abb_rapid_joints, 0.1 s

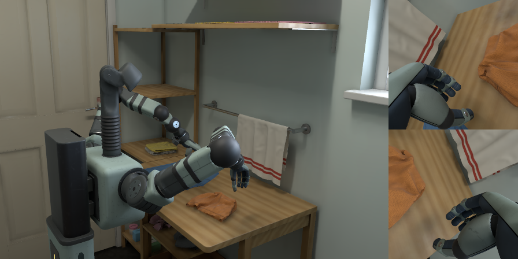R joints 146 48 53 120 54 -7 -41, 475 -185 158, 0 -4 -100, 92 40 -2, 32, tips 12 17 104, 18 62 105, 4 62 105, -11 62 102. L joints 152 28 44 119 37 -9 -26, 478 105 162, -1 2 -100, -91 42 2, 31, tips 12 -17 105, 18 -61 106, 4 -61 106, -10 -62 102. Torso joints 566. Base. Camera -437 -1176 726, 56 79 -25, 82 -58 1
T_ROB_R: MoveAbsJ [146.5,47.6,52.6,120.3,53.5,-7.1,-41.0], vmax, fine, tool0;
T_ROB_R: g_MoveTo 32.1;
T_ROB_R: Set_thumb [12.2,17.0,104.5];
T_ROB_R: Set_index [17.8,61.6,105.4];
T_ROB_R: Set_middle [3.6,61.8,105.0];
T_ROB_R: Set_ring [-10.8,61.8,101.8];
T_ROB_L: MoveAbsJ [151.9,28.5,43.8,118.7,37.4,-9.1,-26.4], vmax, fine, tool0;
T_ROB_L: g_MoveTo 31.3;
T_ROB_L: Set_thumb [12.4,-17.4,104.9];
T_ROB_L: Set_index [17.9,-61.4,105.7];
T_ROB_L: Set_middle [3.5,-61.3,105.7];
T_ROB_L: Set_ring [-10.4,-61.9,102.3];
Set_torso [565.8];
Set_base [0.0,0.0,0.0];

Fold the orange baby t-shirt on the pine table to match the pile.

T_ROB_R: MoveAbsJ [145.4,47.4,52.4,121.6,52.6,-5.5,-40.4], vmax, fine, tool0;
T_ROB_R: g_MoveTo 31.1;
T_ROB_R: Set_thumb [12.3,17.3,104.5];
T_ROB_R: Set_index [17.7,61.1,105.4];
T_ROB_R: Set_middle [3.7,61.4,104.9];
T_ROB_L: MoveAbsJ [151.1,27.7,44.1,120.2,37.1,-7.1,-24.8], vmax, fine, tool0;
T_ROB_L: g_MoveTo 31.2;
T_ROB_L: Set_thumb [12.6,-17.2,104.9];
T_ROB_L: Set_middle [3.6,-60.5,105.7];
T_ROB_L: Set_ring [-10.4,-62.0,102.3];
